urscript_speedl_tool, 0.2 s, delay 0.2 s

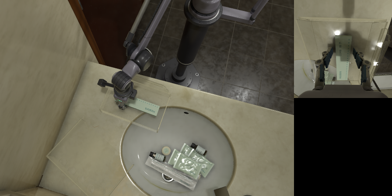R -89 886 256, -3 100 3, 35 -2 94, 62. Camera 1712, 0 96 28, 100 0 0

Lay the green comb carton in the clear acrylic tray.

speedl(in_tool([0.000, 0.009, -0.106, 0.06, 0.03, 0.00]), a=5)
rq_move(105)
